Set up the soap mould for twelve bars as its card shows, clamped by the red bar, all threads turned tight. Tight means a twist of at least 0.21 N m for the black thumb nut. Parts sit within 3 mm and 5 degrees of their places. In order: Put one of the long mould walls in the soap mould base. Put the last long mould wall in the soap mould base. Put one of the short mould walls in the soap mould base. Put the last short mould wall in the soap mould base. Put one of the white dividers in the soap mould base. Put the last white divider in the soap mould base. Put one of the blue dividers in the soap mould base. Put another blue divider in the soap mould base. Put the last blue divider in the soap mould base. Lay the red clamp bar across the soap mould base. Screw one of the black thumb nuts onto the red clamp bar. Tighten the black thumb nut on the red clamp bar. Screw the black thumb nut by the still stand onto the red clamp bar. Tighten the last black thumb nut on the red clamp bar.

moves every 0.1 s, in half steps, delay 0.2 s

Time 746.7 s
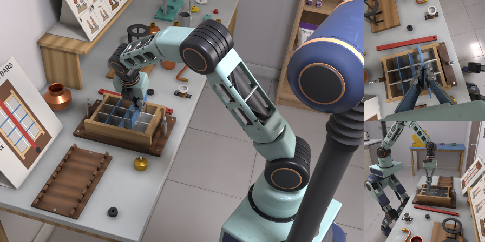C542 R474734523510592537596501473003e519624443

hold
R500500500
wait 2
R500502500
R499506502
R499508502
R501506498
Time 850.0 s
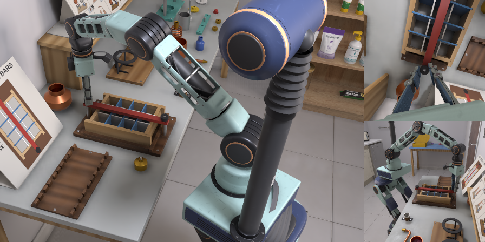C542 R429737537500600501522501403026e486639475

R502496501502516501500
hold
hold
hold
hold
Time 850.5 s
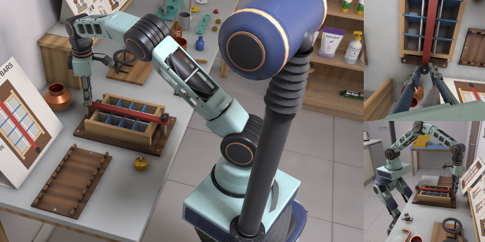C542 R429737536499600501510501401026e486639475

hold
R504496502
hold
hold
R500500500500500500500
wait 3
R502500501500500500514
hold
hold
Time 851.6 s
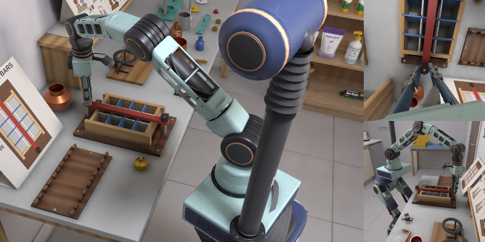C542 R429737536499600501510501401026e486639475

hold
R499500497
hold
hold
hold
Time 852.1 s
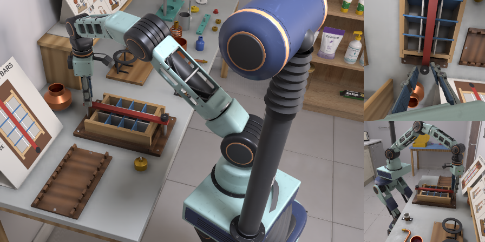C542 R429737536499600501510501401040e486639475

hold
hold
R498502499500502500500
R498504499
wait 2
R502480501
R502458501
